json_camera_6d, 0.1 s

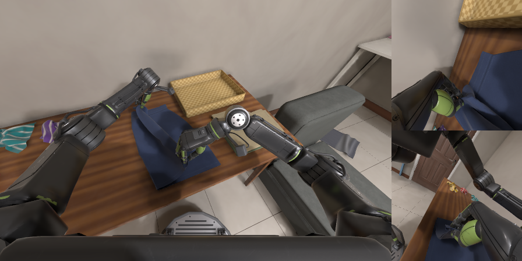R -36 99 489, -32 69 65, -92 -6 -38, 0, tips 12 34 124, 22 47 125, 3 50 126, -13 48 122, -28 49 109. L -278 -134 729, -47 69 56, 21 70 -69, 0, tips 16 -32 124, 21 -46 124, 4 -43 123, -12 -47 122, -28 -49 109. Base. Head 0 52. Camera 1351, 0 -61 -79
{"right": {"position": [-0.036, 0.099, 0.489], "rotation": [0.222, 0.723, -0.654, -0.921, -0.065, -0.384], "gripper": 0.000, "thumb": [0.012, 0.034, 0.124], "index": [0.022, 0.047, 0.125], "middle": [0.003, 0.050, 0.126], "ring": [-0.013, 0.048, 0.122], "little": [-0.028, 0.049, 0.109]}, "left": {"position": [-0.278, -0.134, 0.729], "rotation": [0.858, 0.209, 0.469, 0.206, 0.698, -0.686], "gripper": 0.000, "thumb": [0.016, -0.032, 0.124], "index": [0.021, -0.046, 0.124], "middle": [0.004, -0.043, 0.123], "ring": [-0.012, -0.047, 0.122], "little": [-0.028, -0.049, 0.109]}, "base": [0.000, 0.000, 0.000], "head": [0.000, 0.906]}

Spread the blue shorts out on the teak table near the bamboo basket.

{"right": {"position": [-0.026, 0.104, 0.500], "rotation": [0.224, 0.719, -0.658, -0.915, -0.078, -0.397], "gripper": 0.001, "thumb": [0.021, 0.077, 0.099], "index": [0.017, 0.023, 0.111], "middle": [0.006, 0.034, 0.117], "ring": [-0.012, 0.048, 0.122], "little": [-0.028, 0.050, 0.109]}, "left": {"position": [-0.274, -0.134, 0.733], "rotation": [0.850, 0.220, 0.479, 0.208, 0.696, -0.687], "gripper": 0.000, "thumb": [0.021, -0.075, 0.101], "index": [0.018, -0.023, 0.111], "middle": [0.006, -0.035, 0.118], "ring": [-0.012, -0.047, 0.122], "little": [-0.028, -0.050, 0.109]}, "base": [0.000, 0.000, 0.000], "head": [0.002, 0.905]}
